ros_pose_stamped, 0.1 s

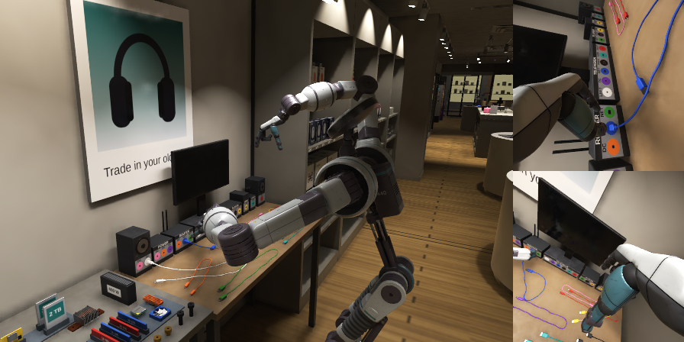R 584 -141 508, 0 0 -100, 100 0 0, 85, tips 21 -14 152, 22 129 153, 8 55 93. L 789 236 102, 71 20 -68, -38 92 -13, 16, tips 21 -33 153, 23 -84 155, 9 -54 92. Base. Camera -320 1540 835, 49 -84 -24, -86 -50 1
right_pose: {position: {x: 0.5839, y: -0.1407, z: 0.5085}, orientation: {x: 0.707, y: 0.707, z: 0.000, w: 0.000}}
right_gripper: {position: 0.0854}
right_thumb: {thumb_x: 0.0214, thumb_y: -0.0139, thumb_z: 0.1518}
right_index: {index_x: 0.0218, index_y: 0.1294, index_z: 0.1526}
right_middle: {middle_x: 0.0084, middle_y: 0.0545, middle_z: 0.0932}
left_pose: {position: {x: 0.7886, y: 0.2363, z: 0.1018}, orientation: {x: -0.205, y: 0.892, z: 0.020, w: 0.402}}
left_gripper: {position: 0.0161}
left_thumb: {thumb_x: 0.0210, thumb_y: -0.0325, thumb_z: 0.1529}
left_index: {index_x: 0.0227, index_y: -0.0838, index_z: 0.1547}
left_middle: {middle_x: 0.0089, middle_y: -0.0543, middle_z: 0.0925}
base: {forward: 0.0000, left: 0.0000, turn_left: 0.000}

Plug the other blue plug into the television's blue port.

right_pose: {position: {x: 0.5841, y: -0.1409, z: 0.5083}, orientation: {x: 0.707, y: 0.707, z: 0.000, w: 0.000}}
right_gripper: {position: 0.0857}
right_thumb: {thumb_x: 0.0212, thumb_y: -0.0135, thumb_z: 0.1519}
right_index: {index_x: 0.0217, index_y: 0.1295, index_z: 0.1526}
right_middle: {middle_x: 0.0084, middle_y: 0.0545, middle_z: 0.0931}
left_pose: {position: {x: 0.7818, y: 0.2281, z: 0.1047}, orientation: {x: -0.272, y: 0.876, z: 0.046, w: 0.395}}
left_gripper: {position: 0.0164}
left_thumb: {thumb_x: 0.0213, thumb_y: -0.0322, thumb_z: 0.1530}
left_index: {index_x: 0.0226, index_y: -0.0839, index_z: 0.1545}
left_middle: {middle_x: 0.0089, middle_y: -0.0543, middle_z: 0.0927}
base: {forward: 0.0001, left: 0.0000, turn_left: 0.000}
